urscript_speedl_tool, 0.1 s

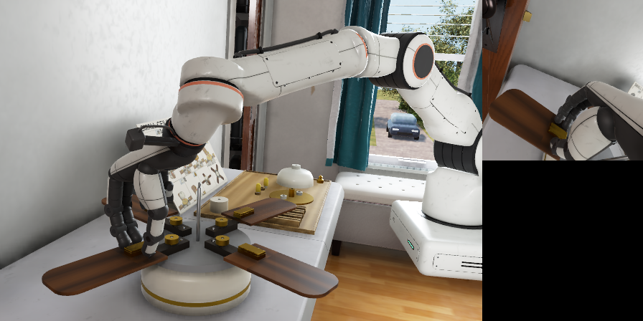R -154 297 658, -1 100 3, -75 -2 66, 29, tips 22 40 176, 34 91 178, 9 90 178, -14 57 91, -30 55 83. Base. Camera 432, 1 23 97, 100 -5 0

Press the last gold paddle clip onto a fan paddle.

speedl(in_tool([-0.008, -0.001, -0.007, 0.00, 0.00, 0.00]), a=5)
rq_move(234)
set_thumb([0.004, 0.061, -0.021])
set_index([-0.005, -0.023, -0.012])
set_middle([0.000, -0.029, -0.022])
set_ring([0.001, -0.003, -0.024])
set_little([0.003, 0.007, -0.033])
set_base([0.000, 0.000, 0.00])
